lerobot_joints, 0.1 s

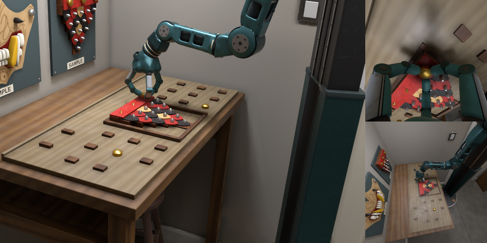R joints 30 6 87 13 -55 161, 439 -185 51, 0 1 -100, -97 25 0, 23, tips 0 -22 136, 17 10 137, -16 9 137. Torso joints 841. Base. Camera 336 1295 601, -2 -92 -39, -100 -1 7
{"j1.pos": 30.3, "j2.pos": 6.3, "j3.pos": 87.3, "j4.pos": 12.6, "j5.pos": -55.4, "j6.pos": 161.0, "grip.pos": 16, "thumb_x.pos": 0.0, "thumb_y.pos": -22.0, "thumb_z.pos": 135.9, "index_x.pos": 16.6, "index_y.pos": 9.6, "index_z.pos": 136.6, "middle_x.pos": -16.1, "middle_y.pos": 9.3, "middle_z.pos": 136.7, "t1.pos": 841.1, "forward.pos": 0.0, "left.pos": 0.0, "turn_left.pos": 0.0}

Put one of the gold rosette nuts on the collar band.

{"j1.pos": 28.9, "j2.pos": 6.1, "j3.pos": 87.3, "j4.pos": 7.8, "j5.pos": -54.2, "j6.pos": 167.7, "grip.pos": 18, "thumb_x.pos": 0.0, "thumb_y.pos": -23.8, "thumb_z.pos": 135.9, "index_x.pos": 18.5, "index_y.pos": 10.5, "index_z.pos": 136.5, "middle_x.pos": -18.1, "middle_y.pos": 10.3, "middle_z.pos": 136.7, "t1.pos": 841.1, "forward.pos": 0.0, "left.pos": 0.0, "turn_left.pos": 0.0}
